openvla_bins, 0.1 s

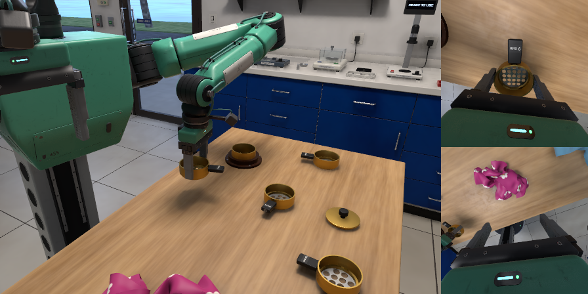R -233 -3 397, -1 90 43, -66 32 -68, 110. L -64 53 844, -2 91 42, -35 39 -85, 80. Base. Camera 497, 0 -90 -43

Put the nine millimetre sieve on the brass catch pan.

128 128 128 128 128 128 255 139 119 140 129 125 126 139 128 128 128
